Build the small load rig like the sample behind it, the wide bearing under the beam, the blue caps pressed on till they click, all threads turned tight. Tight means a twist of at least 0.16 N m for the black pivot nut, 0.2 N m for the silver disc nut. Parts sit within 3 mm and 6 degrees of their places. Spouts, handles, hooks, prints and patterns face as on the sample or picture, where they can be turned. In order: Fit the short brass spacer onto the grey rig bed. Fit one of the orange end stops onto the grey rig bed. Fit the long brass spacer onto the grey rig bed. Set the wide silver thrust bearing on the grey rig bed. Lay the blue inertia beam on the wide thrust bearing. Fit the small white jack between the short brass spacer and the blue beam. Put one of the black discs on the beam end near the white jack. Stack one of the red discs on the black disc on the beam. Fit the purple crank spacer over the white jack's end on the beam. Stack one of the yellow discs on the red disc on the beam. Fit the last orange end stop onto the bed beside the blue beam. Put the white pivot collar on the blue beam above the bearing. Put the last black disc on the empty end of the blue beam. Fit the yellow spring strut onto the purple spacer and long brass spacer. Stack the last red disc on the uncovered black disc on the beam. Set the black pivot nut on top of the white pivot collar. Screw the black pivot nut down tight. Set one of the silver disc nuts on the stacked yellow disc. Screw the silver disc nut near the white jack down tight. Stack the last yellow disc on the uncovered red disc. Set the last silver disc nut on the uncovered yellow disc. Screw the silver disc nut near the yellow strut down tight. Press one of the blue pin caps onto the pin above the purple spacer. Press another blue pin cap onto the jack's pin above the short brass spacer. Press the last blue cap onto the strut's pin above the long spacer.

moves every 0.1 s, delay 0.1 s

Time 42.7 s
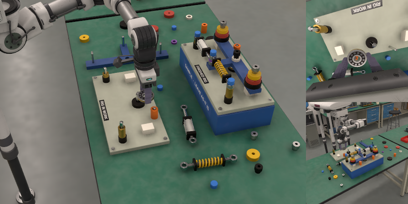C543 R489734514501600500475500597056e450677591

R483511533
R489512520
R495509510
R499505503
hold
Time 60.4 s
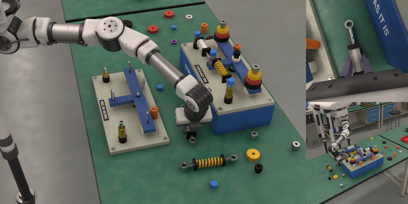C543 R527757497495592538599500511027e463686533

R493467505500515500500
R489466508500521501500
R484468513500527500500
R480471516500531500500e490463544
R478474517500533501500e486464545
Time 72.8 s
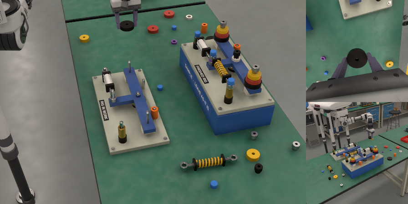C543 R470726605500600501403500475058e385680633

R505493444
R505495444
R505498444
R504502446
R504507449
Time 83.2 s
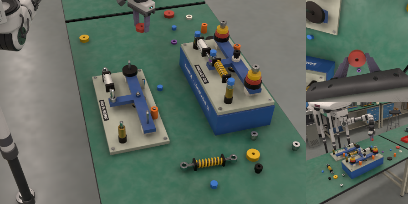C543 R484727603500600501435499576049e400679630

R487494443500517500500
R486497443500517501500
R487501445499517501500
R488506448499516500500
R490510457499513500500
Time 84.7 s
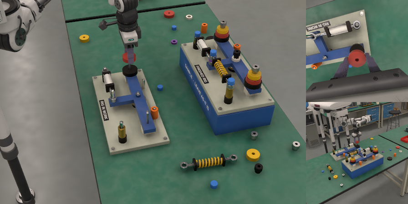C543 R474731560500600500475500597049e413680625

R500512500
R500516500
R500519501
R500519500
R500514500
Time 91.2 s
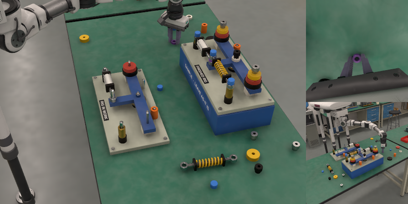C543 R518760628500600501414499551025e430695616

R497484493
R493479486500499500500
R487474476500498500500
R482472467500497501500
R478471460500497501500
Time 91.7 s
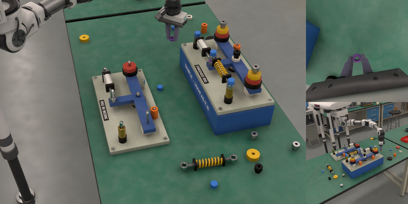C543 R515750621500600501413499550025e426691618

R475473455499497500500e482489511
R474475452499497500500
R474477451499496500500
R474479451500496501500
R473481450500497501500
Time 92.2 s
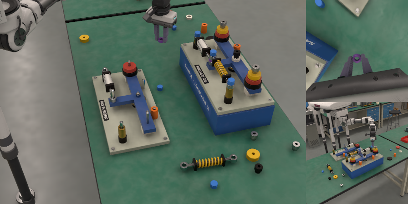C543 R503737598500600501410500544025e417684623

R473482450499497501500
R473483449499497500500
R473486449499496500500
R473488449500496501500
R472491448499496501500
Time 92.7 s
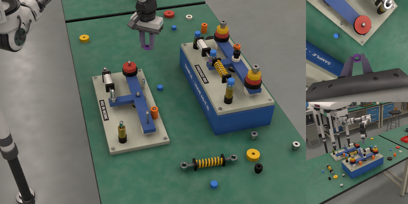C543 R489729573501600501408500539025e415678624

R472493448499497500500
R472495448499497500500
R472496448500497501500
R472498448500497501500
R472500448500497500500
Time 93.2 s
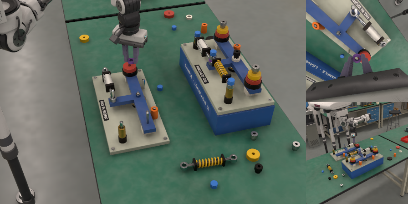C543 R475726547500600501406500533025e421672619

R473504450499496500500
R475507453499496500500
R479510461
R484511470500498500500
R491510483
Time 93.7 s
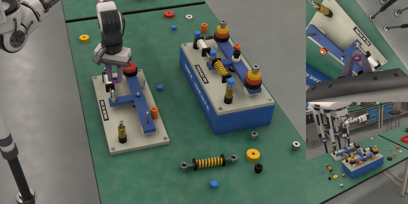C543 R463729524500600501404500528025e432668609

R496508492
R499505498
hold
R500500500
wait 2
R500501500
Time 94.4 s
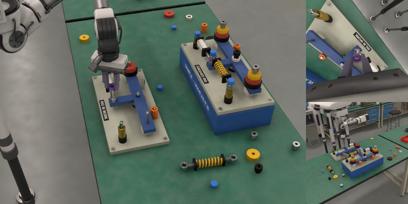C543 R461732520500600501404500527025e436669606

R500503500
R499505500
R499507500
R500511500e502509501
R500515499
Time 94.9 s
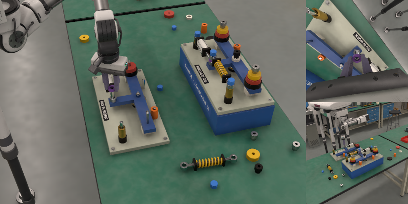C543 R461734520500600501404500527025e436670606

R500518499
R500518500
R500514500
R500508500
hold
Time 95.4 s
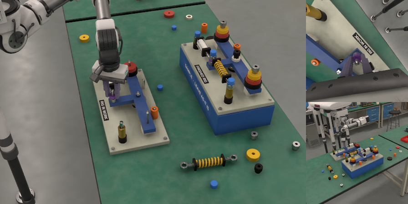C543 R461742520500600501404500527025e437674606

hold
hold
R500500500500500500513
hold
hold
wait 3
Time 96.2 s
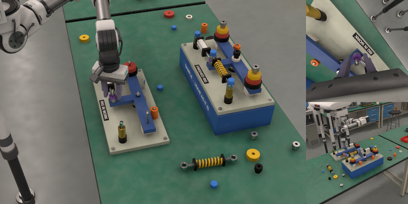C543 R461742520500600501404500527038e438674606

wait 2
R500496500
R500490501
R500484507500501500500
R500480515500501500526
R499479527500502500500
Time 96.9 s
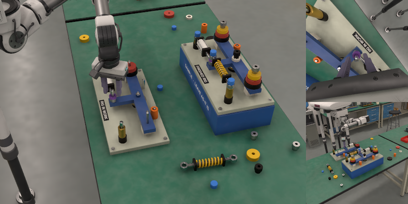C543 R461738522500600501404500528038e436673607

R499482538500502500500
R498487549500503501500
R497492555500503501500
R494496558500504500500
R492498558500504500500
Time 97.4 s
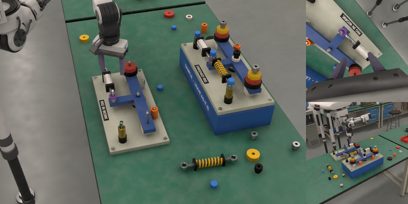C543 R460731544500600500405500532064e418672620

R490500559500503500500
R489501558500503500500
R487502558501503500500
R485504557501503500500
R482506555501503500500
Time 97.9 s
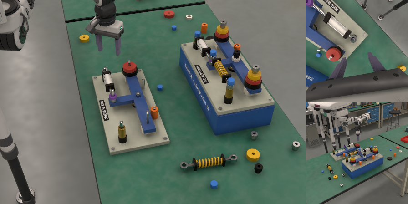C543 R454731573500600500407500538064e390679632

R480508554500504500500
R478510553500504500500
R476512553501503501500
R474513552501503501500
R473514550500503500500
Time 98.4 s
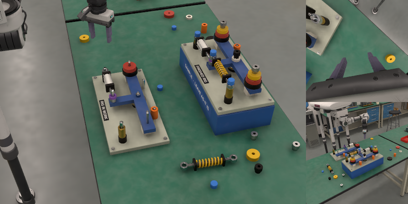C543 R443736601500600500410500543064e363686634

R472516549500504500500
R470517548501504500500
R469519545501503500500
R470520541501503500500
R474521534
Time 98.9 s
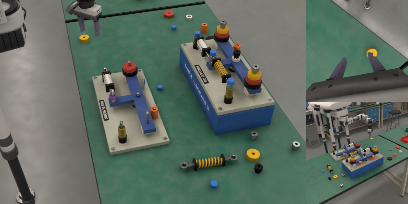C543 R428744624500600500413500549064e340693629

R480520526500502500500
R488516516
R494511508
hold
hold
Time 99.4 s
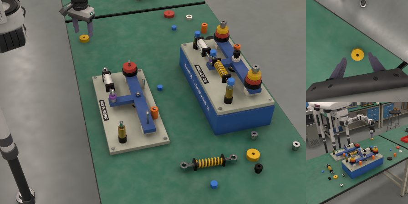C543 R420752634500600500414500551064e331698624

R500500500
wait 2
R500503500
R500507500500501500490
R500513500
R500516501500500500478
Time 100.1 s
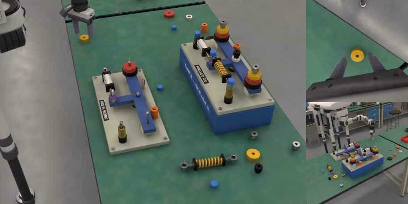C543 R420754634500600500414500552063e331698624

R500513500
R499509500
hold
R500502500
hold
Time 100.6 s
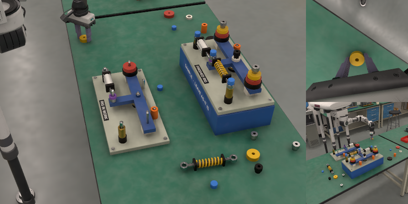C543 R420759634500600500414500551042e331701624

R500500500500500500460
R500500500500500500460
R500500500500500500460
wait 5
R500496500
R501492498
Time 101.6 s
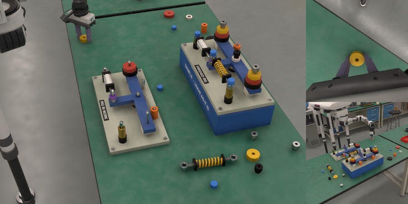C543 R420759634500600500414500551041e331701624

R502487492500502500500e502497501
R503483484500504500500
R506480473500507500500
R509480462500510500500
R513481454500512501500
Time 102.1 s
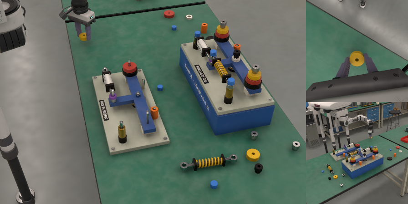C543 R422752626500600500418500557041e332698625

R516483450500512501500
R519484449500512500500e531493514
R521484450500513499500e537494514
R524484451499513500500e545493515
R527483453499513500500
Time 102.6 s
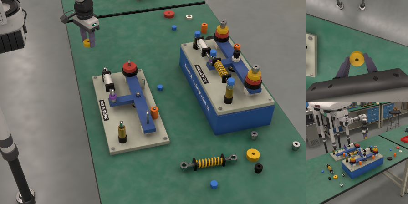C543 R431743601500600501432499574041e345694630

R530485454499512500500
R532485457500512500500
R536484459500513500500
R538483461500513500500
R540483463499513499500
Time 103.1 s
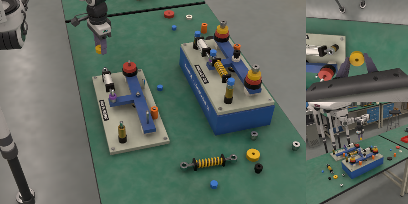C543 R447735579499600501450499587041e375687635

R541484465499512499500
R542486468500512499500
R541489472500512500500
R535494478500510500500
R527499484500507500500
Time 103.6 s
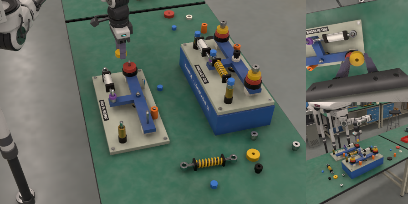C543 R468729563499600500470499595041e405681629

R516503491500504499500
R507504496500503499500
R502503499
hold
hold
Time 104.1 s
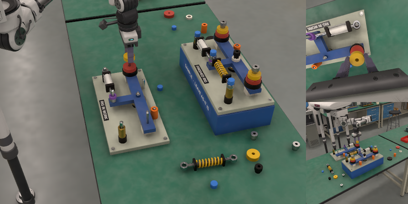C543 R474730560500600501476499597041e414681625

hold
R500501500
R500503500
R499506500
R499509501
R500513501
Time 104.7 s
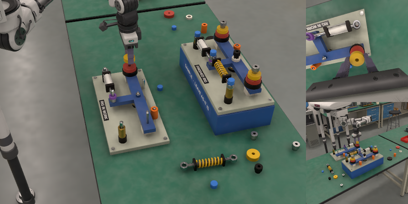C543 R474732559500600501476499597041e414682625

R500515500
R500513500
R500508500
R500503500
hold
